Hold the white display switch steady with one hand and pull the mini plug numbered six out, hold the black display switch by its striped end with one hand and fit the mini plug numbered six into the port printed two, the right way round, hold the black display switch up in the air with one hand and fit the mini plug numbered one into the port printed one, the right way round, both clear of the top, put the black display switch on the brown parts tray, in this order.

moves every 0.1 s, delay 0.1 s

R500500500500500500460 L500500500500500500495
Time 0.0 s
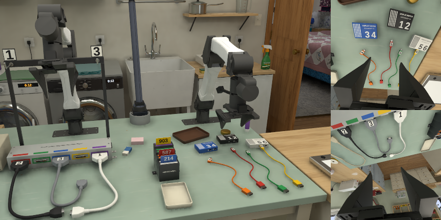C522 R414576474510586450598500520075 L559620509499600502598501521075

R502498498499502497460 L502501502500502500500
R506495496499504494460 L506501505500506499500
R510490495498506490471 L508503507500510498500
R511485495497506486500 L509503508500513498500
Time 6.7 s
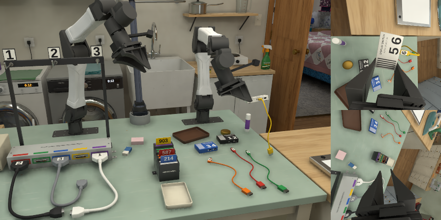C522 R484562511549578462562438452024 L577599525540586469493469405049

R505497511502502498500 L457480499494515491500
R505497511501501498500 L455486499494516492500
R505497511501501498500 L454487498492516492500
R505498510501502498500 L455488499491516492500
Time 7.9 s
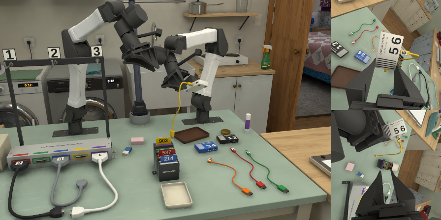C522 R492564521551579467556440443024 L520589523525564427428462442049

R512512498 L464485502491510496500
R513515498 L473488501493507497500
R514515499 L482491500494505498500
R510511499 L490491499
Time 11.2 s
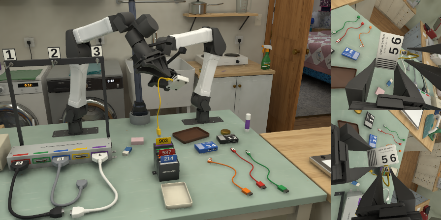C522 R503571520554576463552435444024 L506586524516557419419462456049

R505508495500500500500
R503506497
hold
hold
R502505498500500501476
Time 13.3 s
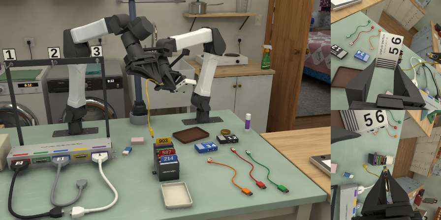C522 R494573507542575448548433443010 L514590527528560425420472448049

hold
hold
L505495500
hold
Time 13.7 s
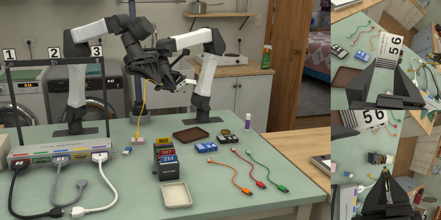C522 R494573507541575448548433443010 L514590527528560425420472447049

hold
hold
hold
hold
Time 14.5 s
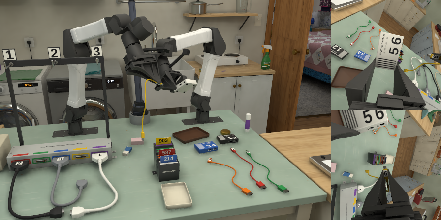C522 R494573507541575448548433443010 L514590527528560425420472447049

hold
hold
hold
hold
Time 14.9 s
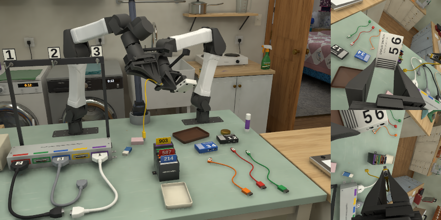C522 R494573507541575448548433443010 L514590527528560425420472447049

hold
hold
hold
hold
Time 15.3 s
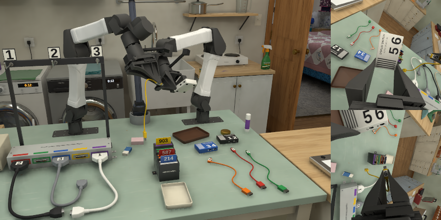C522 R494573507541575448548433443010 L514590527528560425420472447049

hold
hold
hold
hold
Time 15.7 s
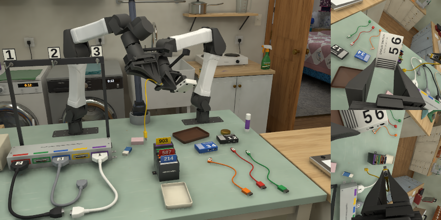C522 R494573507541575448548433443010 L514590527528560425420472447049

hold
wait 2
R497493499 L514500499500495502500
R497492499 L523506499502492504500
R497490500498500498500 L529511498504489505500
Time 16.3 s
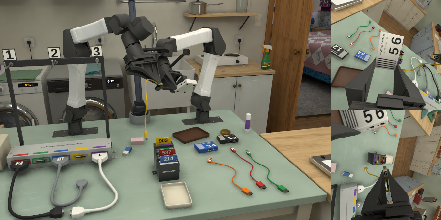C522 R494572506541575447548433443010 L516590527529561426421471446049

R497490500 L530515497505489505500
R498489501499499497500 L532518497507487506500
R498488501499498496500 L534520497507486507500
R499487503499497496500 L534521497507485507500
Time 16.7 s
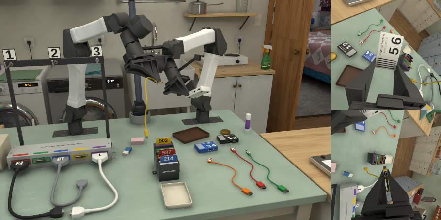C522 R494571507542574447547433443010 L527597526535569437432472432049

R499487504500497496500 L537522497507485507500
R498488504500497496500 L536523497508485506500
R497488505500497497500 L536524497509485506500
R497489505500497497500 L535524497509485506500
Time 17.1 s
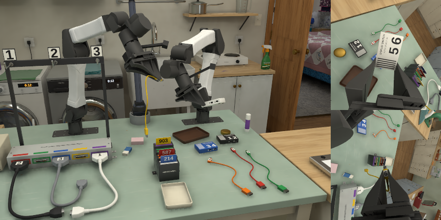C522 R494569508546573450548432444010 L541606525539579453451475416049

R498490505501498497500 L535523498508485506500
R499489505501498497500 L535524499508486506500
R499489505501497497500 L534524501508487506500
R499490504500497497500 L533523502507487506500
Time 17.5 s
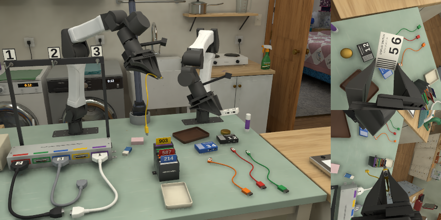C522 R494568510549573453548432445010 L554615524539587471472482406049

R500492504500497497500 L532522503506488506500
R500491504500498497500 L531520501505488506500
R500490504500498497500 L529518500505489505500
R499489503500498497500 L527515498504490505500
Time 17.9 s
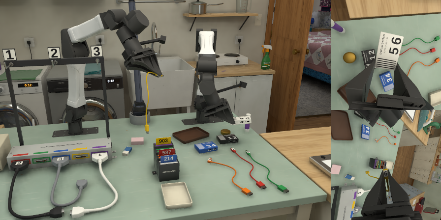C522 R494567511552573456549432445010 L567624526535593486490488401049

R499489503500498497500 L526512496503490505500
R499491503500498497500 L525511496502491505500
R498493503500498498500 L524512497503492504500
R498492503500498498500 L522513498503492504500
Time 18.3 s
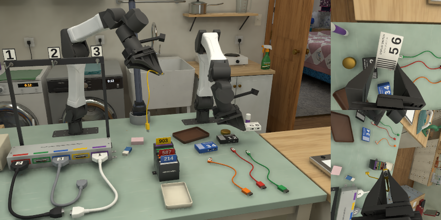C522 R495565512554573457549432446010 L576630526529596497504495400049

R498491504500498497500 L520515497502493504500
R498490504500498497500 L515518499502494503500
R498491503500498497500 L510520500502496502500
R498491503500498497500 L506521500
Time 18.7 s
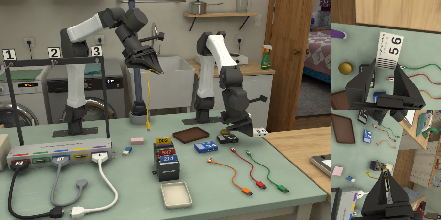C522 R495564513556572459549432446010 L583637527523597504514501401049

R498490504500498497500 L504521500500499501500
R498491504500498498500 L502520502
L501517502
R498492501499499498500 L500514501
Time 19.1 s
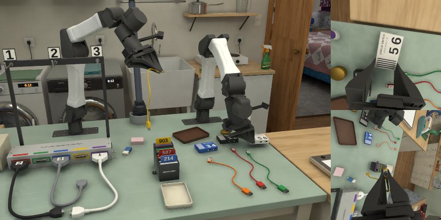C522 R495564515557572462550432446010 L585644527522598504517501401049

L501511501
L501508501
hold
hold
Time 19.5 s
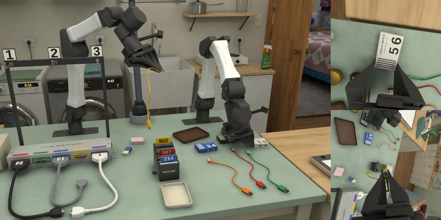C522 R495563515558572462550432447010 L584648527522598504517501401049

hold
hold
hold
L499505502501500500519
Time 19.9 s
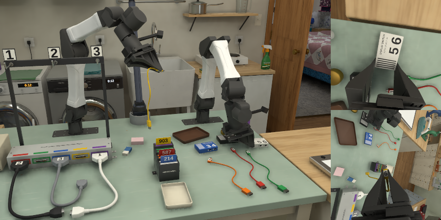C522 R495563515558572462550432447010 L585648527522598504517501401049

L498503502501500501500
L498489501500500501500
L494473500499500500500
L484468503498498499500
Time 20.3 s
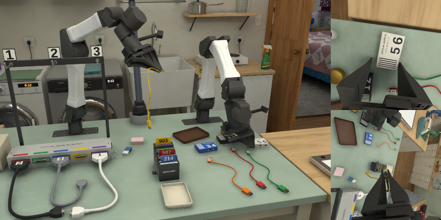C522 R495563515558572462550432447010 L584646528521598506516503401068

L471474508498497498500
L459484512499497499500
L455492514500497500500
L457498515501497500500
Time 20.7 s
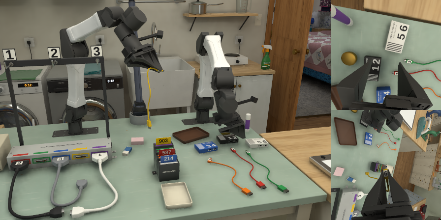C522 R495563515558572462550432447010 L571638530522598505519501402068

L462502515501496500500
L470507513501497500500
L477511510502498500500
L487509507
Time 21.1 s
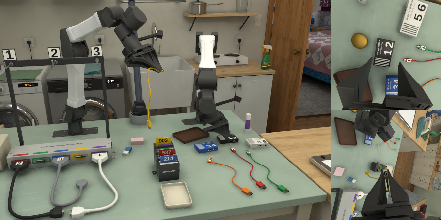C522 R495563515558572462550432447010 L558639535522597507523502403068

L494506504
hold
hold
hold
L499509503500498501500
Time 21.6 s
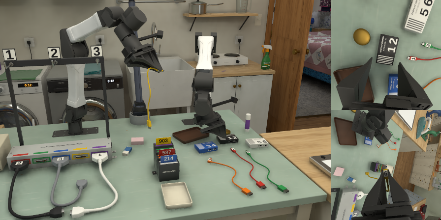C522 R495563515558572462550432447010 L556640536522597508524502403068

L499514504
L498517505
L498515503
L498514502
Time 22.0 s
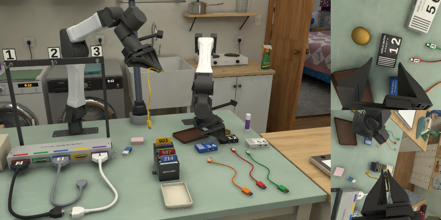C522 R495563515558572462550432447010 L556645537521597507525502403068

L497512502
L497509503501500501500
hold
hold
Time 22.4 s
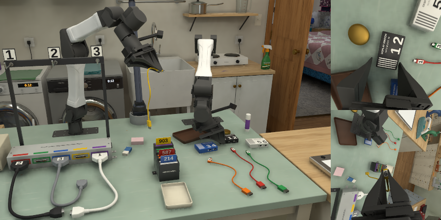C522 R495563515558572462550432447010 L555648537521598507525502403068

L499502502501500501472
hold
hold
hold
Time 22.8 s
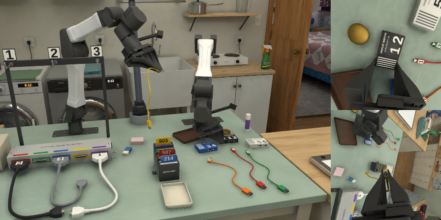C522 R495563515558572462550432447010 L555648537520598507525502403050

L499502502
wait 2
R500497500500499499500 L500486499499500500500
R501501500 L500470497498501499500
R502504499500500500500 L498458495495504497500
R503507498501500501500 L495457493493507495500
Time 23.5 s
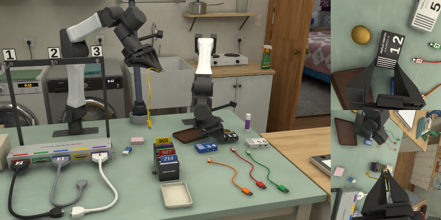C522 R495563515558572462550432447010 L555644537521598507525502403050

R502505497 L489463494492511494500
L485470494491514493500
R502505497 L482473494490515492500
L481473492489515492500
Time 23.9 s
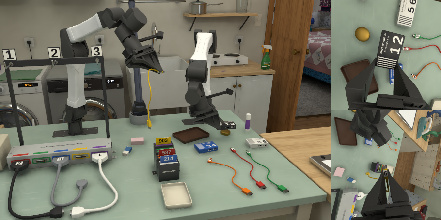C522 R495564515558572462550432446010 L550631535526596496511493401050

L479473491489515492500
R503503497 L477471491488515492500
R503504497 L476469490488515492500
L476468490489515492500
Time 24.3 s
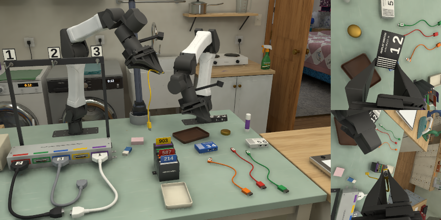C522 R495565514557573462550432446010 L541622532532592477488480403050

R503503497 L476469491489516492500
R504503497 L477469493488516492500
R504503498501499501500 L477469494488516492500
R503503498 L475468493488516492500
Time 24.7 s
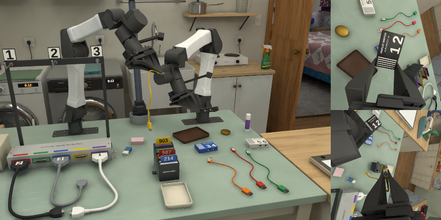C522 R496565514557573462550433446010 L532613529534585459465471411050

R502502497 L473469493489515492500
L472470494489515491500
R504502499 L471469495489515491500
R506503501 L470468495489515491500
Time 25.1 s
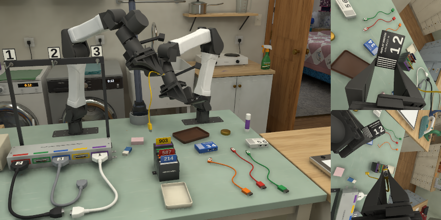C522 R496566513557574463551434446010 L521603528531575442445464425050

R507504501 L471468496489514492500
R508505501 L474470497489513493500
R510507502 L478472499490512493500
R510508502 L480475499490510494500
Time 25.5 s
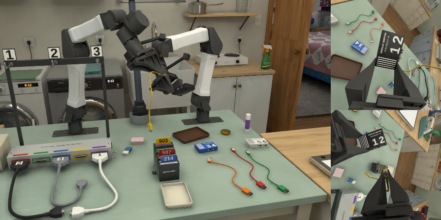C522 R497566514557573463551433446010 L510593527524565428429461442050

R511508503 L484479499492507496500
R512508503 L488484499494505497500
R510506502 L493489498495503498500
R506505500500501500500 L496492498
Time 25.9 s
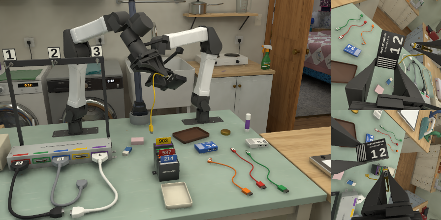C522 R500568515557574464551433446010 L504587527520558421421462452050

hold
hold
R503502500
hold
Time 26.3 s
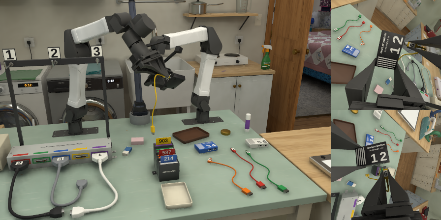C522 R501569516557574464551434446010 L503586527519557420420462454050

hold
hold
hold
hold
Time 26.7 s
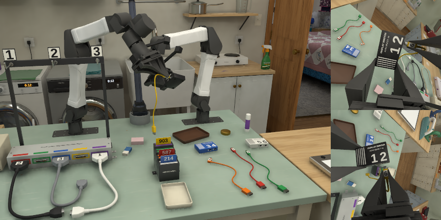C522 R501569516557574464551434446010 L503586527519557420420462454050

hold
hold
hold
hold
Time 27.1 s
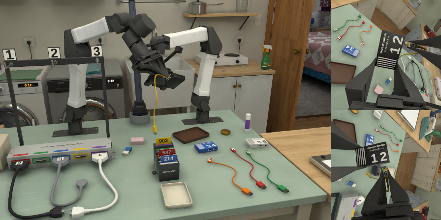C522 R501569516557574464551434446010 L503586527519557420420462454050

hold
hold
hold
hold
R504501501
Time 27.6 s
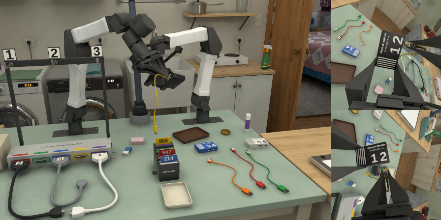C522 R501569516557574464551434446010 L503586527519557420420462454050

R506500502499500499500
R507499503
R507499503499500498500
R506499502
